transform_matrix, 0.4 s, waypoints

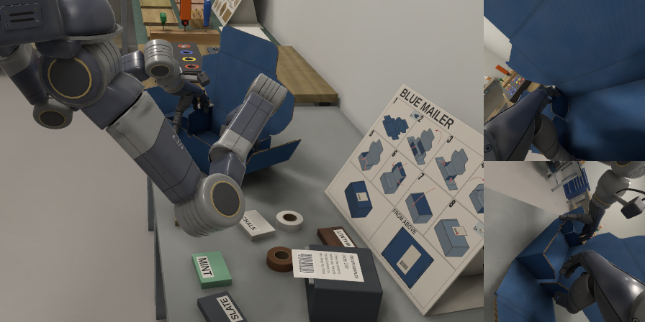R 544 -120 76, 46 5 -89, 3 100 7, 33, tips 14 23 124, 23 71 125, 7 71 125, -10 41 62, -22 40 56. L 527 80 67, 6 3 -100, -92 -38 -7, 96, tips 15 28 113, 21 -121 114, 3 -131 109, -12 -120 113, -28 -116 93. Base. Camera -312 -978 649, 62 64 -45, 74 -67 7
right matrix: -0.889 0.029 0.457 0.544 0.056 0.997 0.046 -0.120 -0.454 0.067 -0.888 0.076; gripper: 0.033; thumb: 0.014 0.023 0.124; index: 0.023 0.071 0.125; middle: 0.007 0.071 0.125; ring: -0.010 0.041 0.062; little: -0.022 0.040 0.056
left matrix: 0.377 -0.924 0.063 0.527 -0.926 -0.376 0.028 0.080 -0.002 -0.069 -0.998 0.067; gripper: 0.096; thumb: 0.015 0.028 0.113; index: 0.021 -0.121 0.114; middle: 0.003 -0.131 0.109; ring: -0.012 -0.120 0.113; little: -0.028 -0.116 0.093
base: 0.000 0.000 0.000

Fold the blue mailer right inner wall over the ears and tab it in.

right matrix: -0.965 0.069 0.251 0.535 0.089 0.994 0.068 -0.121 -0.245 0.088 -0.966 0.130; gripper: 0.034; thumb: 0.014 0.022 0.124; index: 0.023 0.072 0.125; middle: 0.007 0.072 0.125; ring: -0.010 0.041 0.065; little: -0.022 0.040 0.058
left matrix: 0.377 -0.925 0.040 0.526 -0.926 -0.376 0.021 0.080 -0.004 -0.045 -0.999 0.063; thumb: 0.015 0.027 0.114; middle: 0.005 -0.126 0.111; ring: -0.013 -0.120 0.113; little: -0.028 -0.115 0.093
